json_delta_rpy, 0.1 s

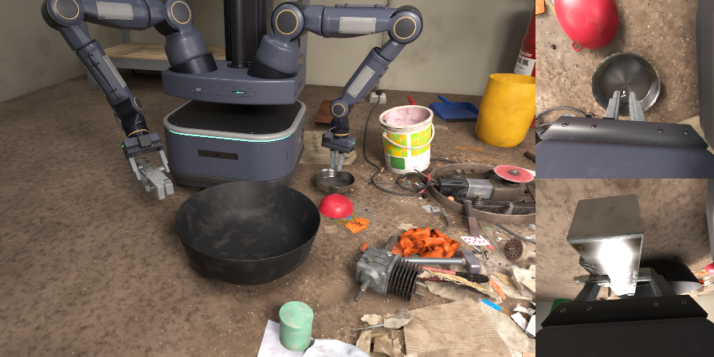R 379 -163 152, 41 49 -77, -77 64 0, 81. L 52 382 88, 0 0 -100, -43 -90 0, 16. Camera 1341 426 695, -86 -20 -46, -23 97 1

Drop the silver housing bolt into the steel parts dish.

{"right": {"position": {"x": -0.6, "y": -0.5, "z": 2.4}, "grip": 0.65}, "left": {"position": {"x": -0.4, "y": 0.2, "z": -11.7}, "grip": 0.00}}
